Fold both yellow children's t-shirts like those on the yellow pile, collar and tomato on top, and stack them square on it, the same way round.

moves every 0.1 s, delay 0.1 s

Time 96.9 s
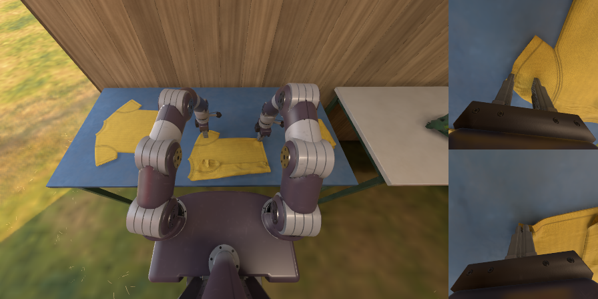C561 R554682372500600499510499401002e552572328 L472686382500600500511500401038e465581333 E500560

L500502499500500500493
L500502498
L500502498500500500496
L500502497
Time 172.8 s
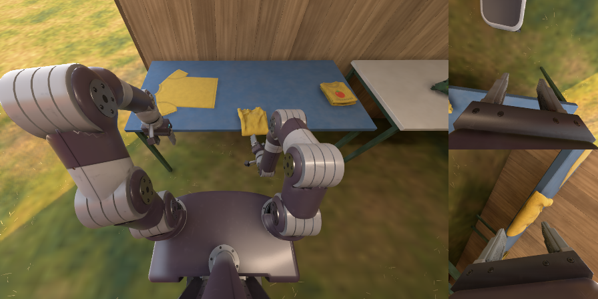C561 R549677367500536593433431527073e549589320 L437640337500600499400500500060e449536287 E500560

R500501501504506516500
R500501501505505516500
R501502501505505516500
R501502502505505516500
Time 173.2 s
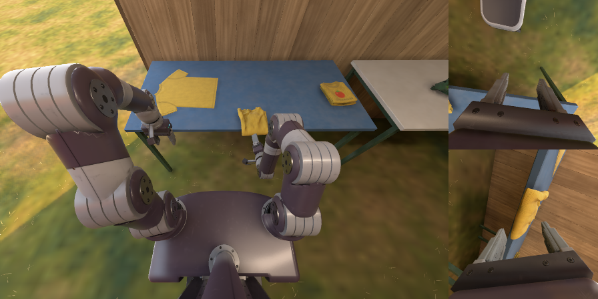C561 R549679368500530596454415526073e549594321 L437640337500600499400500500060e449536287 E500560

R500501502505505516500
R500501501505505516500
R500502501505504517500
R500502501505504517500
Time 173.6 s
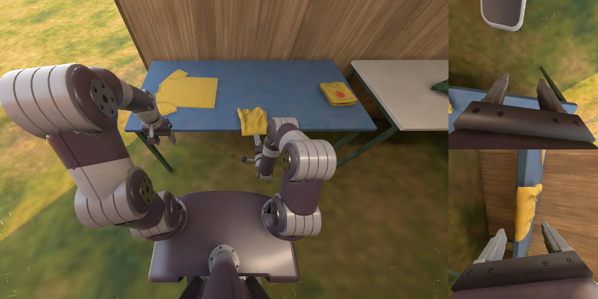C561 R549680369500523597478405522073e549599321 L437640337500600499400500500060e449536287 E500560

R500501502504504516500
R500501501504503515500
R500501500503501510500
hold
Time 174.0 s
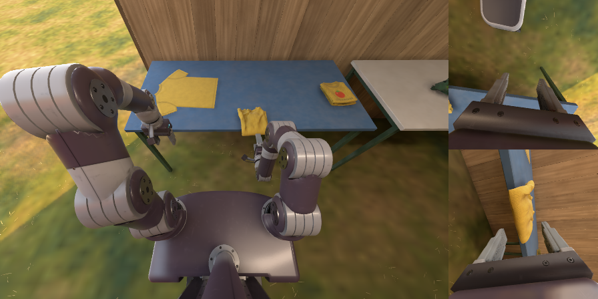C561 R549681370500517599500401517073e549603321 L437640337500600499400500500060e449536287 E500560

hold
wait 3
R499498500
hold
hold
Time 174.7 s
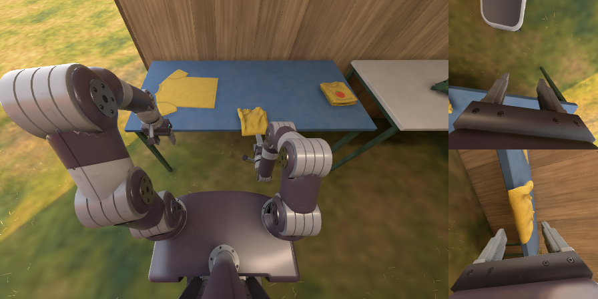C561 R548680370500517599500401517073e549603321 L437640337500600499400500500060e449536287 E500560

hold
R500500501
R501500503
R501500504
R500501504
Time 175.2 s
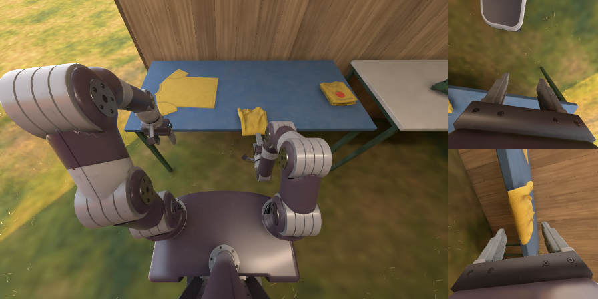C561 R549681371500517599500401517073e549603322 L437640337500600499400500500060e449536287 E500560

R500501504
R500500505
R501500505
R501501504
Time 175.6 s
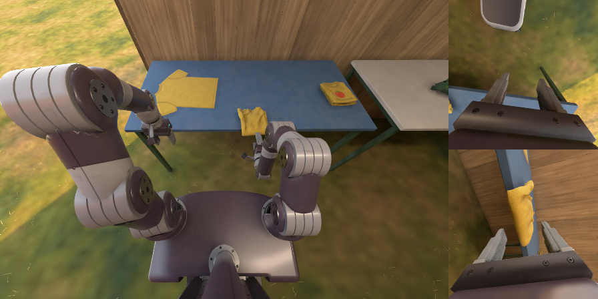C561 R549681374500517599500401517073e549603322 L437640337500600499400500500060e449536287 E500560

R500501504500501500500
R500500505
R500500505
R500501504
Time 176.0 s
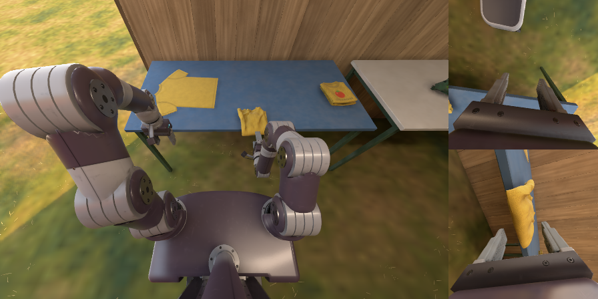C561 R549682376500517599500401517073e548604323 L437640337500600499400500500060e449536287 E500560

R500501504
R501500505
R501500505
R500501505
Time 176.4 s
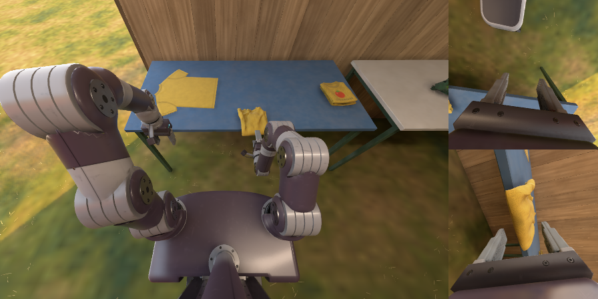C561 R549682378500517599500401517073e549604323 L437640337500600499400500500060e449536287 E500560

R500501504
R500500504
R500500505
R500501505
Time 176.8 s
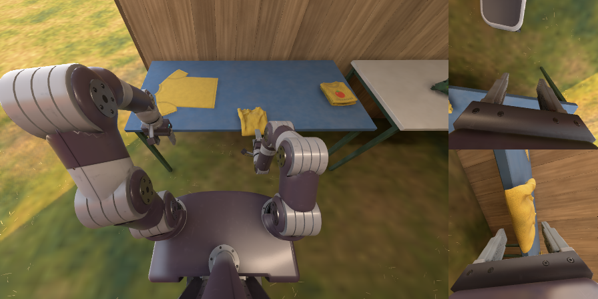C561 R549683381500517599500401517073e549605324 L437640337500600499400500500060e449536287 E500560

R501501504
R501500504
R500500505
R500500505
